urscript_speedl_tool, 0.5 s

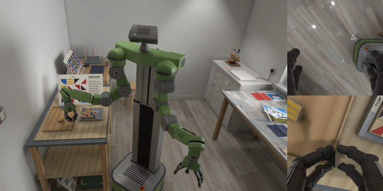R -533 1018 1311, 8 100 -2, 88 -6 47, 4, tips 19 -9 146, 18 11 146, -18 10 146, -18 -11 146. L 306 953 745, 0 100 0, -84 0 54, 126, tips 18 74 147, 18 -74 147, -18 -74 147, -18 74 147. Base. Camera 1094, 3 50 86, 100 -5 0

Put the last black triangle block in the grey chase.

speedl(in_tool([0.063, 0.087, -0.005, 0.03, -0.05, 0.47]), a=5) # right
rq_move(255) # right
set_thumb([0.000, 0.000, 0.000]) # right
set_index([0.000, 0.000, 0.000]) # right
set_middle([0.000, 0.000, 0.000]) # right
set_ring([0.000, 0.000, 0.000]) # right
speedl(in_tool([0.000, 0.000, 0.000, 0.00, 0.00, 0.00]), a=5) # left
rq_move(0) # left
set_thumb([0.000, 0.000, 0.000]) # left
set_index([0.000, 0.000, 0.000]) # left
set_middle([0.000, 0.000, 0.000]) # left
set_ring([0.000, 0.000, 0.000]) # left
set_base([0.000, 0.000, 0.000])
